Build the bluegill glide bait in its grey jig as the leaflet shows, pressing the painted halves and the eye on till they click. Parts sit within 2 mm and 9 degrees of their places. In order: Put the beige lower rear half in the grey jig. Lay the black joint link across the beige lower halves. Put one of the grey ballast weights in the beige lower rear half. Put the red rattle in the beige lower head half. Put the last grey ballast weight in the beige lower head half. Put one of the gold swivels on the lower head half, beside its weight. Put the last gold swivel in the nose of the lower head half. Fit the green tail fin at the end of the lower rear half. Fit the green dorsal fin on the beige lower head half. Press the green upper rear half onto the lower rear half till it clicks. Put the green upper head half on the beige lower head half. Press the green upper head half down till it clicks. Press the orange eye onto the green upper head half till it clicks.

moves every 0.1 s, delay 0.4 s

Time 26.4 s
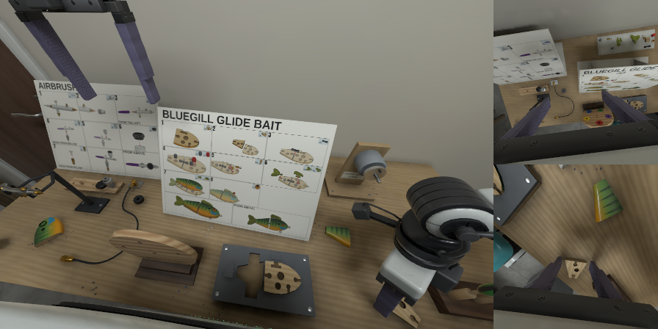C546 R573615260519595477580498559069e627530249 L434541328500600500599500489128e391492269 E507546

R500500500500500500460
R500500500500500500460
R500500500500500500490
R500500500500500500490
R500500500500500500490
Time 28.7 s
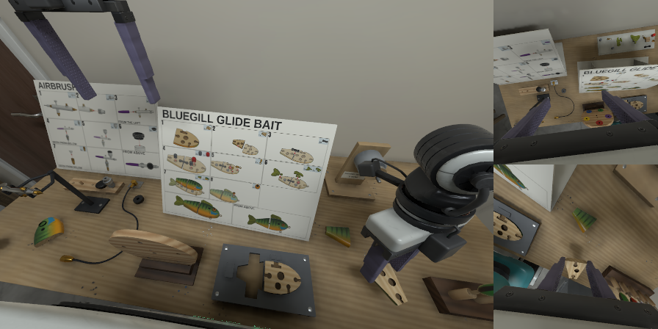C546 R563601270512597481597493524053e623522252 L434541328500600500599500489128e391492269 E507546

R472497506503529502500e491490509
R472498505503529503500
R473498504502529503500
R473498503501528504500
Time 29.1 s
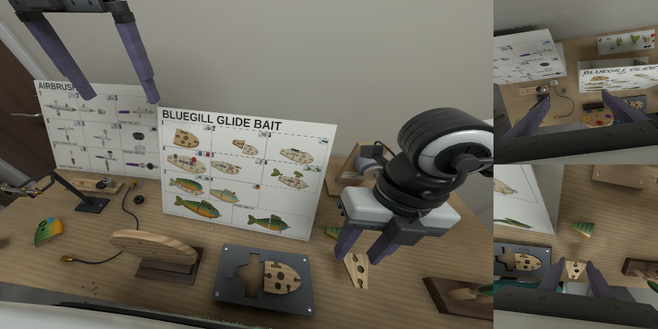C546 R551599275502599485598495482053e619518258 L434541328500600500599500489128e391492269 E507546

R472499502500528504500
R472499501500529504500e489491508
R472500499499529504500e489489507
R471501498498529505500e488491508
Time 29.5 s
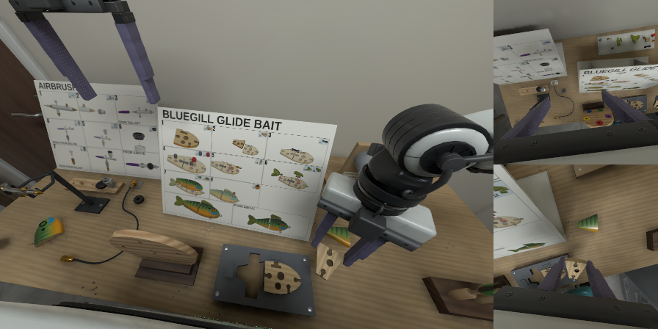C546 R539598277493599489581499441053e614515262 L434541328500600500599500489128e391492269 E507546

R471502495498528505500
R472503492498527505500
R472505487497527506500 L500500500
R473508484496525506500
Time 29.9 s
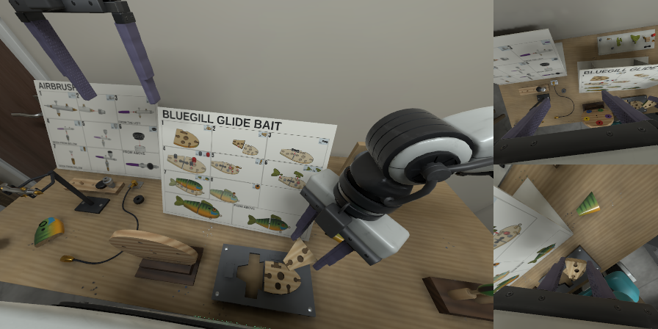C546 R526598277484598494548502413053e609511266 L434541328500600500599500489128e391492269 E507546

R478510487496520505500e481493510
R485512490497515503500e483497510
R491512494498509502500e489501508
R495510497499504502500
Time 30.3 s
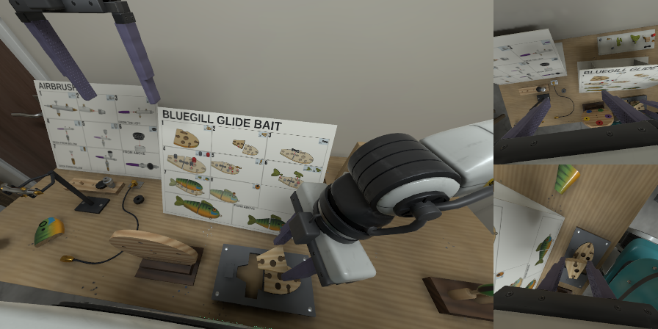C546 R514600272474597498509501400053e602507270 L434541328500600500599500489128e391492269 E507546

R499507499500502501500
R500504499
hold
hold
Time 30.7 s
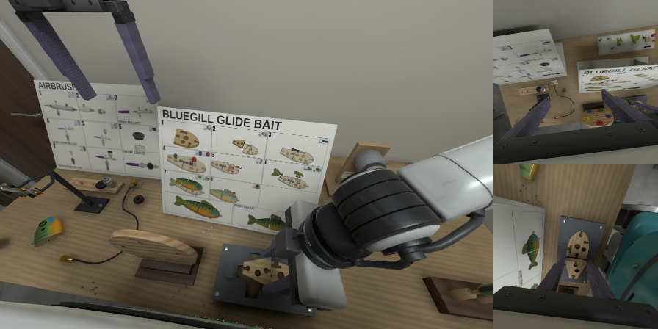C546 R508605268470595500490497401053e595506275 L434541328500600500599500489128e391492269 E507546

hold
hold
hold
R497503501500500501500
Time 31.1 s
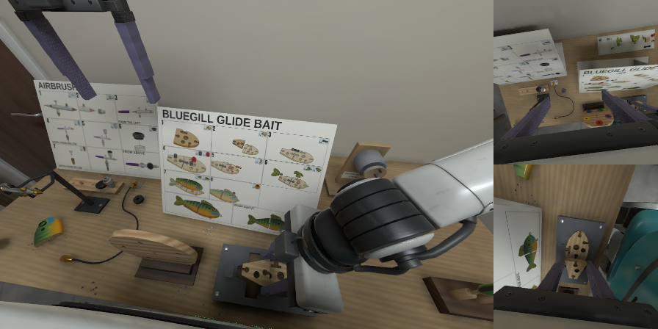C546 R508606268470595500489497401053e594506276 L434541328500600500599500489128e391492269 E507546

R493505502500500502500
R492505501500500502500
R493505501501500502500
R496505501501500503500
R499504500
R500503500
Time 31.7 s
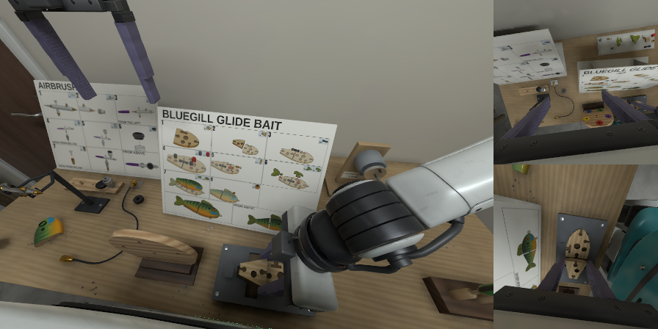C546 R506607268468595500489497401053e593508277 L434541328500600500599500489128e391492269 E507546

R500504500
hold
R501501500
R502500500
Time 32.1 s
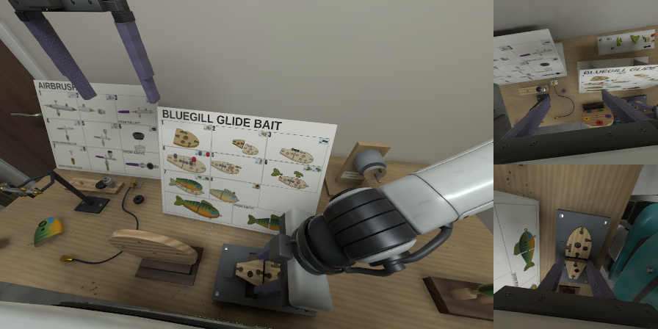C546 R504609269465594501489497401053e593510278 L434541328500600500599500489128e391492269 E507546

hold
R501500500500500499500
R500500500500500497500
R500500500500500496500
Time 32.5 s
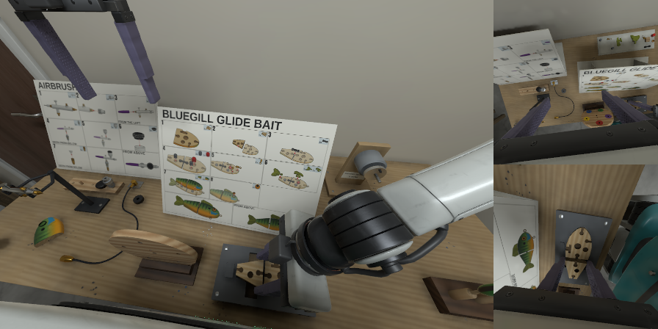C546 R504610268465594501489497401053e592511279 L434541328500600500599500489128e391492269 E507546

R500501500499500497500
R500501500499500498500
R499500500500500498500
hold
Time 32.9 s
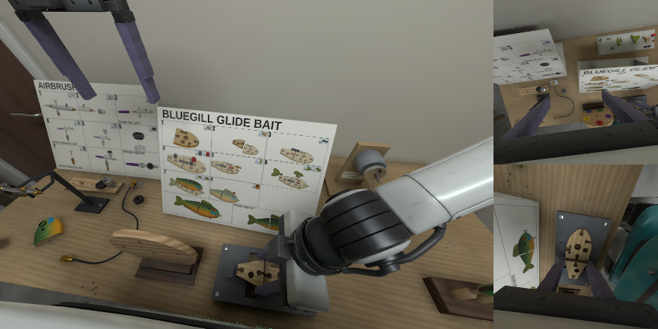C546 R505610268467594501489497401053e591510279 L434541328500600500599500489128e391492269 E507546

hold
hold
R500500500500500500510
R500500500500500500509
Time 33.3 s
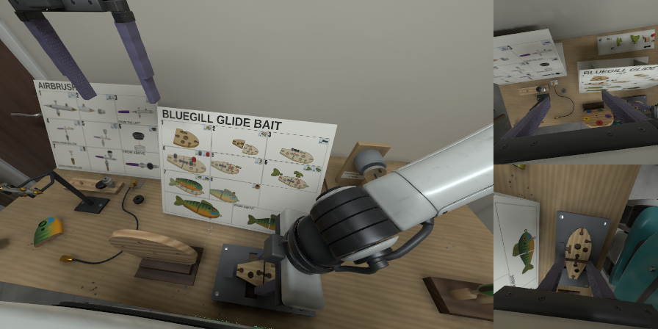C546 R504611268471596501489497401053e588509280 L434541328500600500599500489128e391492269 E507546

hold
hold
hold
hold
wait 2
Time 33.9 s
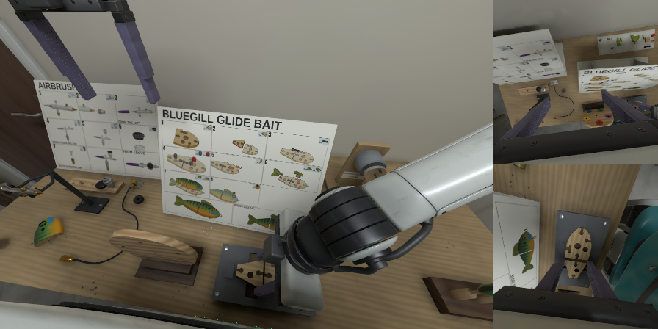C546 R504611269471596501489497401056e588509280 L434541328500600500599500489128e391492269 E507546

R500497500
R500494500
R500490500
R500488500e503491494
R500490500e502492495
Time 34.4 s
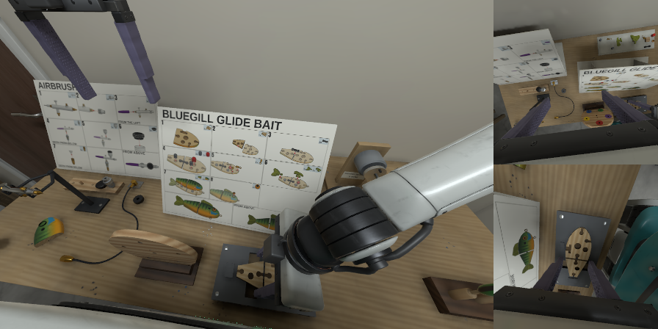C546 R504610268471596501489497401062e588509280 L434541328500600500599500489128e391492269 E507546

R500493500e502495496
R500496500
hold
hold
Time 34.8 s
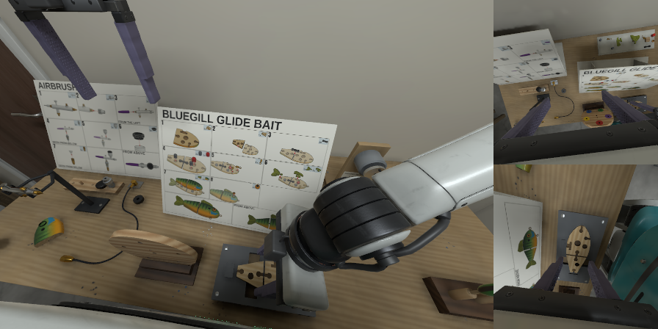C546 R504606269471596501489497401062e589506279 L434541328500600500599500489128e391492269 E507546

R500500500
hold
Re492484495
Re482468489
Re477464485
Re475467483
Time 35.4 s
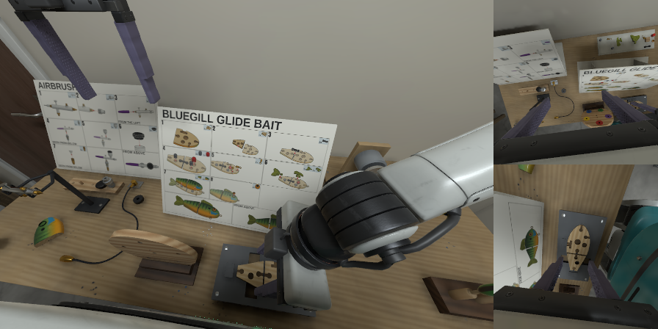C546 R504604268471596501489497401062e589505277 L434541328500600500599500489128e391492269 E507546

Re474470483
Re474473483
Re475477484
Re479483487
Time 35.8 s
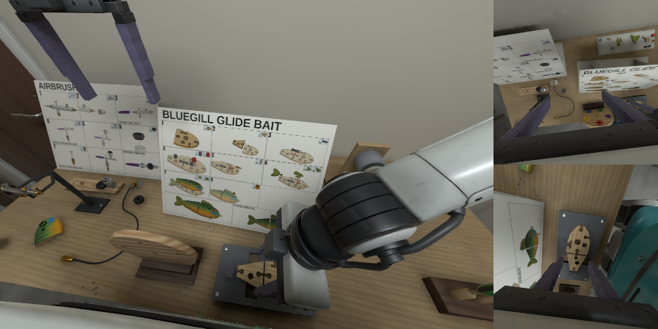C546 R504605268471596501489497401062e583494273 L434541328500600500599500489128e391492269 E507546

hold
hold
hold
R502493507501498499460e513504500
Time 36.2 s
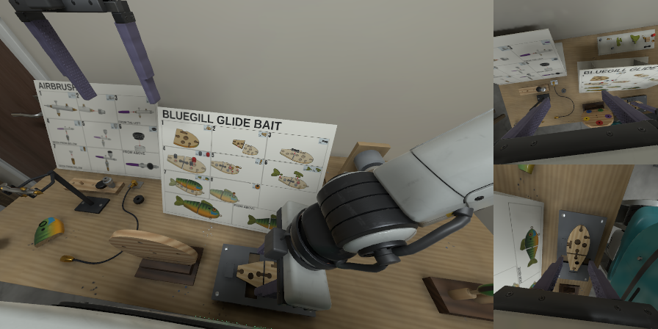C546 R504605268471596501489497401062e572482266 L434541328500600500599500489128e391492270 E507546

R503485515502495498460e525508501
R506476525503491497460e533511501
R508469532505488495500e532511499
R508465535505487494474e523509498
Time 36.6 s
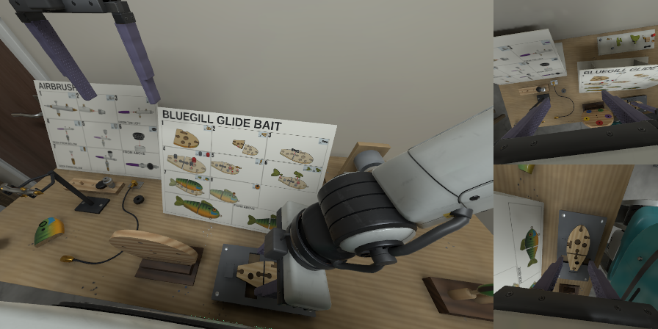C546 R504605268471596501489497401062e569480264 L434541328500600500599500489128e391492269 E507546

R506465535505486494500
R505465534505486494500
R505464534505486494500
R505464535505486494500
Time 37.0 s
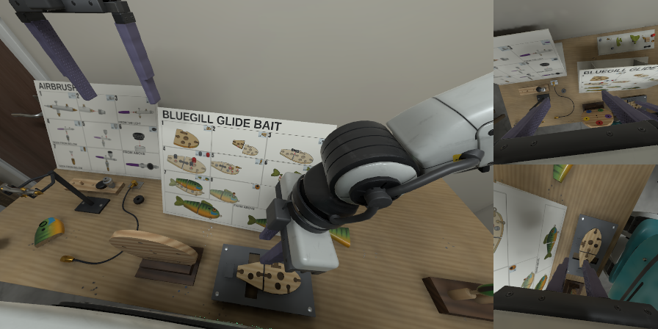C546 R507595279476597502502503400024e582484264 L434541328500600500599500489128e391492269 E507546

R504465534505486494500
R504465534504486493500e487497504
R504465534504486493500e483496505
R503466535504485493500e482498507
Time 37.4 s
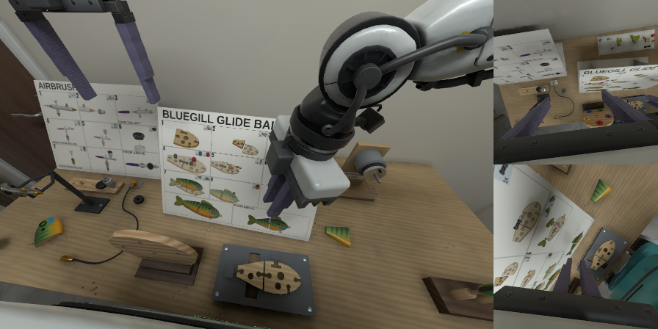C546 R509578294483598505523509403020e586487264 L434541328500600500599500489128e391492269 E507546

R504468537504485493500e480500509
R505472539503485493500
R505477541503485492500
R506486545503485492500
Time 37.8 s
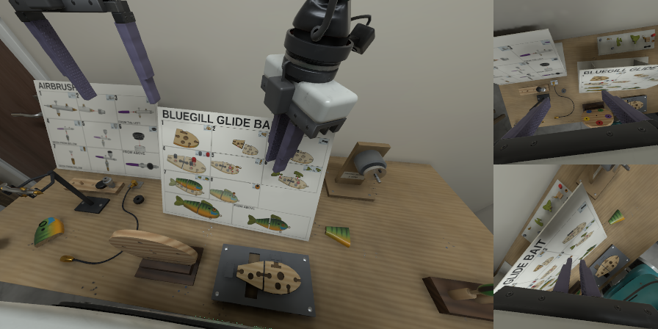C546 R511563309491599509544512411020e581486266 L434541328500600500599500489128e391492269 E507546

R507496547503485493500
R509509547503486493500
R510519545502488493500
R508521538502491495500
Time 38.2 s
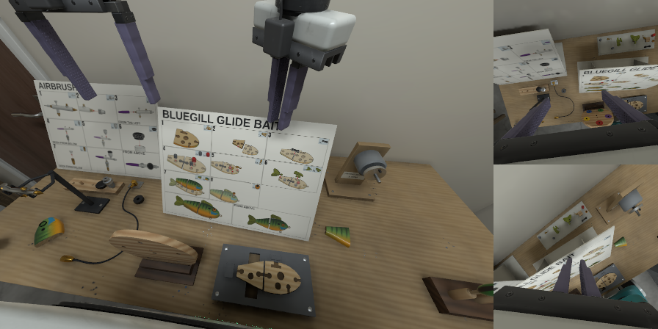C546 R513551324498599511563510423020e572488272 L434541328500600500599500489128e391492269 E507546

R506517529502493496500
R504511519502495497500
R502507512501497498500
R501504508
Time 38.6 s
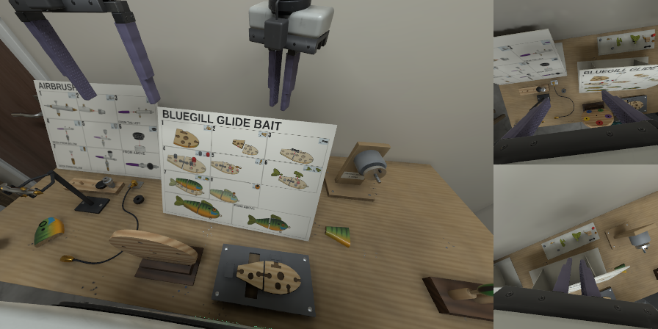C546 R516553346508599515580503440020e560496280 L434541328500600500599500489128e391492269 E507546

R501502505501499500500
hold
hold
R500500500
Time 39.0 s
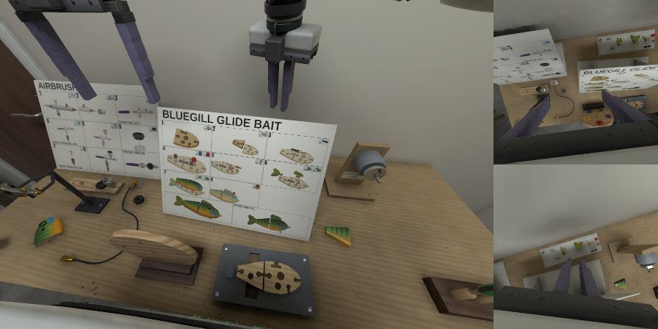C546 R518558355511598517585500447020e555502284 L434541328500600500599500489128e391492269 E507546

hold
hold
R504507499500505501500e504498499
R509515497499510502500
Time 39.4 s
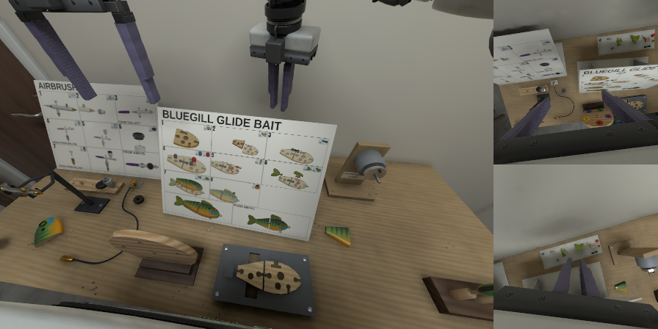C546 R518559356511598517585500448020e555503285 L434541328500600500599500489128e391492269 E507546

R515524496499517504500
R519532495499522506500
R522535495498524506500
R522534495498524506500
R521534494498524505500
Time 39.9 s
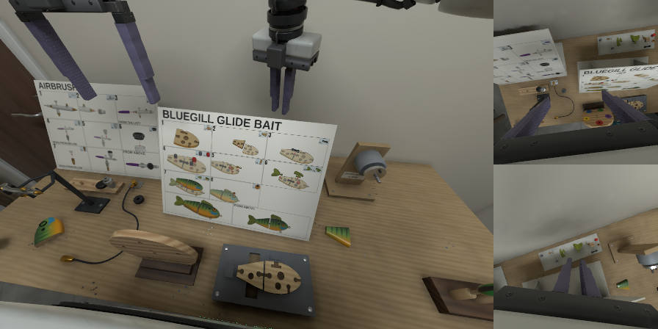C546 R520562356510598516581501441020e557503285 L434541328500600500599500489128e391492270 E507546

R521534494497524504500
R521535495497525504500e515510501
R521535495497525504500
R521534494497524504500
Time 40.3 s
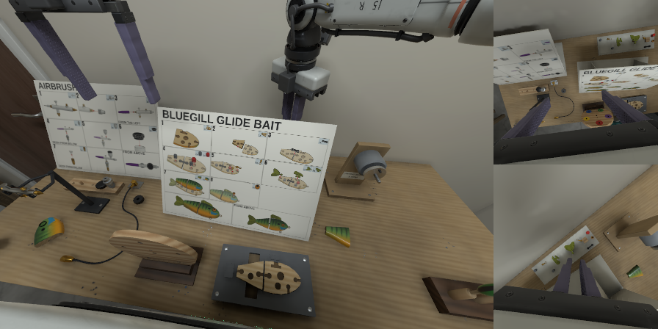C546 R528575354507599511559505420020e568506285 L434541328500600500599500489128e391492269 E507546

R520534495497523503500
R516531496498518502500
R510525497499512501500e511517502
R505519498499506500500
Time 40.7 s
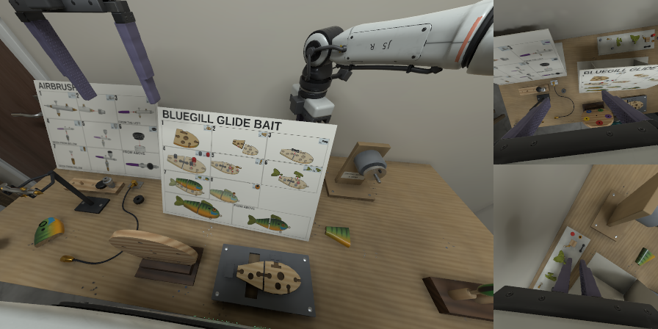C546 R539592352503600504520504402020e576511286 L434541328500600500599500489128e391492269 E507546

R502513500
R501507501500501500500
R500505500
hold
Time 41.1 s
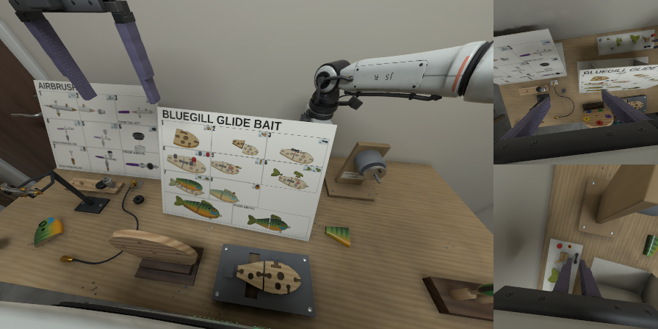C546 R546605350500600500492500400020e582518287 L434541328500600500599500489128e391492269 E507546

hold
hold
R498502500
R496504500
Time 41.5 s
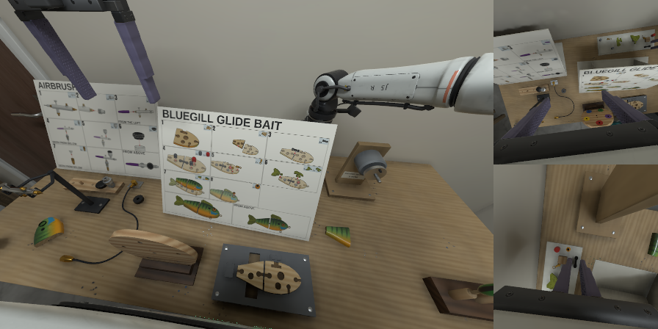C546 R546609350500600500490500401020e582521288 L434541328500600500599500489128e391492269 E507546

R496506500
R497507500
R499508500
R500508500
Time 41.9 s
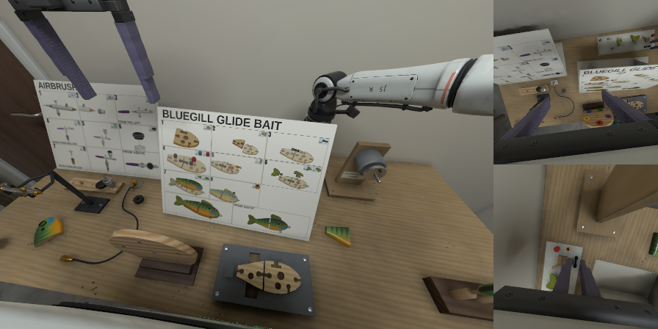C546 R546610350500600500490500401020e582521288 L434541328500600500599500489128e391492269 E507546

R500506500
R500505500
R500503500
hold
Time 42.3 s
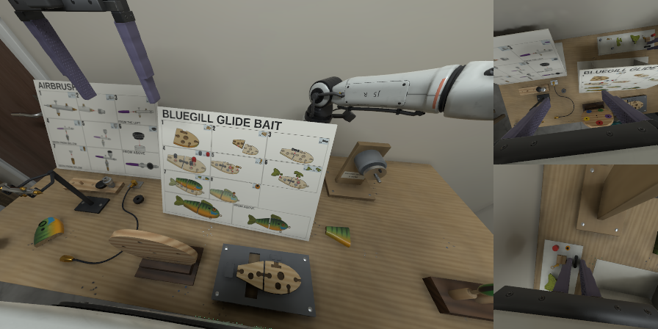C546 R545613350500600500490500401020e581522288 L434541328500600500599500489128e391492269 E507546

R500501500500500500481
hold
R500500500
hold
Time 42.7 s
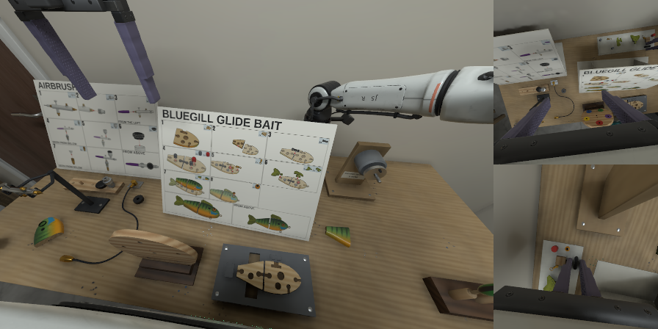C546 R545615350500600500490500401020e581524289 L434541328500600500599500489128e391492269 E507546

hold
hold
hold
hold
